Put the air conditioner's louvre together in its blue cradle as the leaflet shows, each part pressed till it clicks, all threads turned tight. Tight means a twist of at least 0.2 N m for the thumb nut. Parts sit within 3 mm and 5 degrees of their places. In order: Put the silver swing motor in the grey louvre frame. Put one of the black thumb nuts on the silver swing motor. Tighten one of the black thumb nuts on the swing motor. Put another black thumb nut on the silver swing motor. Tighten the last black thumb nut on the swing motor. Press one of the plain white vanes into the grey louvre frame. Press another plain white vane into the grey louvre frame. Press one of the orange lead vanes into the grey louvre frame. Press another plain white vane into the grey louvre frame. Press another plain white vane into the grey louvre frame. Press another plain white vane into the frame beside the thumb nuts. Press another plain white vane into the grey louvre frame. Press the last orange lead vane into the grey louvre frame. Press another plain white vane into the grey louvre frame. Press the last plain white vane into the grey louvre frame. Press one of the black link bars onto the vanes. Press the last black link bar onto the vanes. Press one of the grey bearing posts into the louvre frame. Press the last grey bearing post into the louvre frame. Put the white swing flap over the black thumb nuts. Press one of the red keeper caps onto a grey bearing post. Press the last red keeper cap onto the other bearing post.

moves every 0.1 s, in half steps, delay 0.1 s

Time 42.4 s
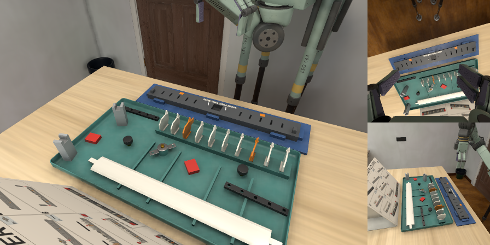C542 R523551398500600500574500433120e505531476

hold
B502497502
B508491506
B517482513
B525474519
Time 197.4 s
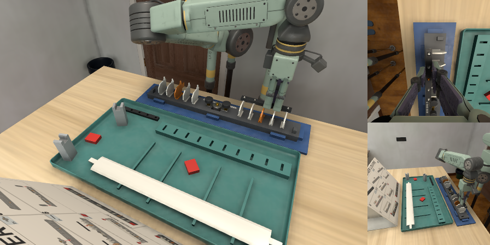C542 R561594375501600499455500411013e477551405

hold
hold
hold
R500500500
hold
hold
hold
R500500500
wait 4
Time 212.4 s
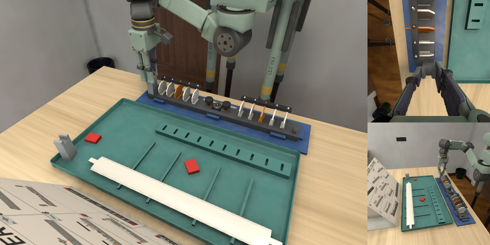C542 R473592412500600500454500411029e471551500

R500516500
R500522500
R500528500
hold
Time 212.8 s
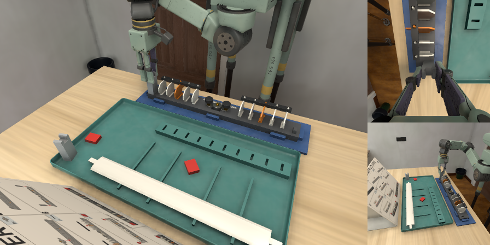C542 R473592412500600500454500411029e471551500

hold
R500516500
R502506499
R502500499
R500496500
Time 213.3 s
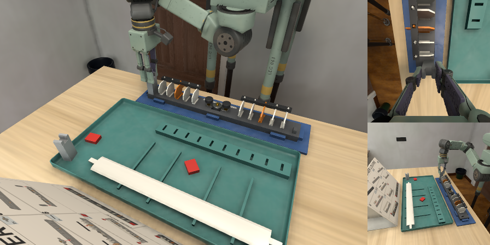C542 R473592412500600500454500411029e471551500

hold
hold
hold
R502498499500500500510
R502498499500500500509
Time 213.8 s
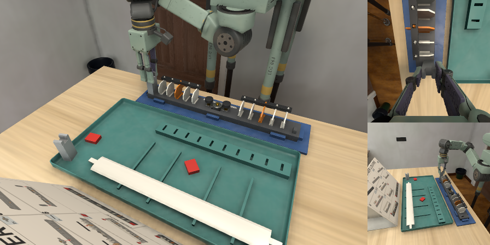C542 R473592412500600500454500411029e471551500

R500498500
hold
hold
hold
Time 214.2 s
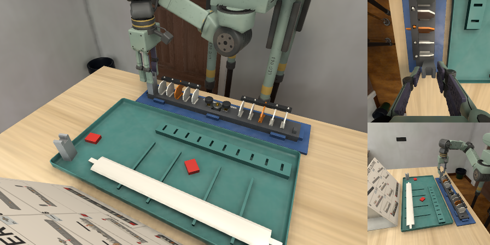C542 R473591412500600500454500411038e471551500

R500484500
R499468498
R492462489500498500500
R480466475500496500500
